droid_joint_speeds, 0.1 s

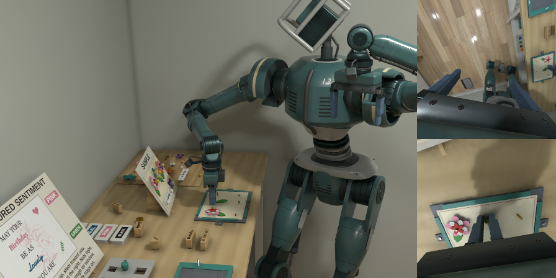R joints 30 62 -56 123 -122 87 110, 327 -264 23, -1 -1 -100, -83 -56 1, 14. L joints 124 59 -84 118 -56 111 -113, 319 239 408, 0 0 -100, 0 -100 0, 110. Torso joints 402. Base. Camera 1506 762 790, -71 -62 -33, -65 76 -4

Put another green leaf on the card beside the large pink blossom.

[0.00, -0.01, 0.00, -0.01, 0.00, 0.00, 0.00, 0.74, 0.00, 0.00, 0.00, 0.00, 0.00, 0.00, 0.00, 0.00, 0.000, 0.000, 0.000, 0.00]
